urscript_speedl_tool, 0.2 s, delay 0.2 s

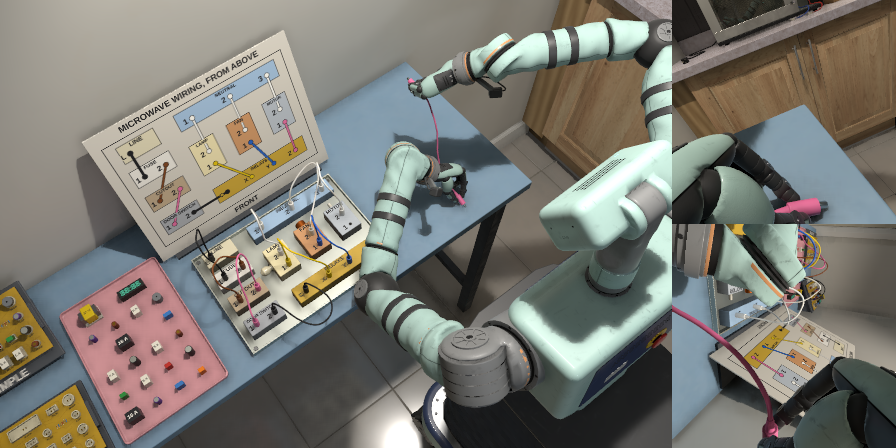R 104 1052 895, -44 65 62, -82 0 -58, 2, tips 12 28 105, 14 48 106, 6 38 54. L 203 1270 748, 29 91 -31, -73 0 -68, 1, tips 13 -29 104, 14 -48 106, 6 -37 56. Base. Camera 1289, -6 88 47, 100 6 0

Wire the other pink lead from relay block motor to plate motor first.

speedl(in_tool([0.035, 0.021, -0.006, 0.03, 0.30, 0.43]), a=5) # right
rq_move(255) # right
set_thumb([0.000, 0.000, 0.000]) # right
set_index([0.000, 0.000, 0.000]) # right
set_middle([0.000, 0.000, 0.000]) # right
speedl(in_tool([0.009, 0.024, -0.058, 0.02, -0.29, 0.03]), a=5) # left
rq_move(255) # left
set_thumb([0.000, 0.000, 0.000]) # left
set_index([0.000, 0.000, 0.000]) # left
set_middle([0.000, -0.005, -0.007]) # left
set_base([0.000, 0.000, 0.00])
